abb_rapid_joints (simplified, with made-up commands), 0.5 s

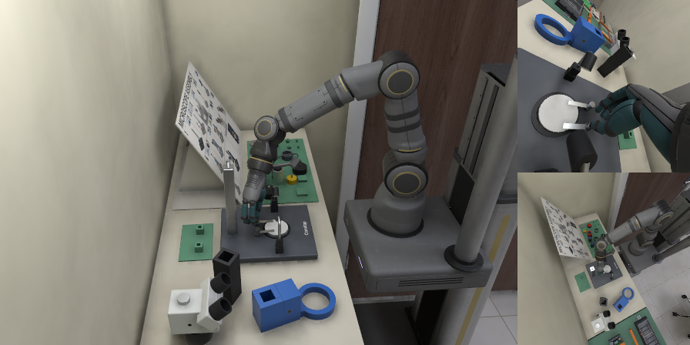R joints 13 6 8 118 46 48 -94, 444 63 877, 2 0 -100, 52 85 1, 15, tips 13 26 105, 20 53 106, 6 53 106. Torso joints 428. Base. Camera 469 915 1597, -4 -82 -57, -100 6 -2
MoveAbsJ [13.2,5.8,7.5,117.6,46.1,47.9,-94.1], v10, fine, tool0;
g_MoveTo 14.6;
Set_thumb [12.5,25.9,104.7];
Set_index [19.8,53.1,105.7];
Set_middle [5.6,53.0,105.5];
Set_torso [427.9];
Set_base [0.0,0.0,0.0];

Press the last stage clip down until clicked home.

MoveAbsJ [13.3,6.7,7.6,118.4,47.1,46.8,-95.6], v10, fine, tool0;
g_MoveTo 15.1;
Set_thumb [13.2,25.1,104.7];
Set_index [20.0,53.7,105.0];
Set_middle [5.4,52.5,105.5];
Set_base [0.0,-0.2,0.0];
